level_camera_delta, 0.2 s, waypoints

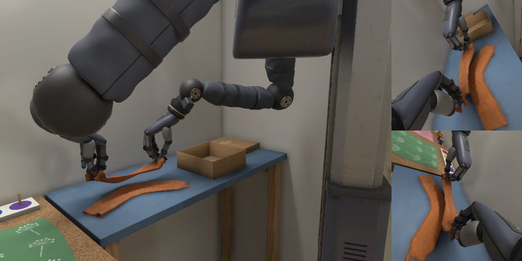R -117 274 857, 0 100 0, -100 0 -9, 0, tips 16 42 122, 21 57 125, 4 56 124, -12 52 122, -28 54 109. L -270 274 738, 0 100 0, -32 0 -95, 0, tips 16 -43 122, 21 -57 125, 4 -56 124, -12 -52 122, -28 -53 109. Base. Camera 357, -1 22 97, 100 3 0

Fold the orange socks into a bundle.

R517524478500500500500t501510496i499491497m500498499r500501500l500501500 L518524478500500500500t501490496i499509497m500502499r500500500l500500500 B500500500
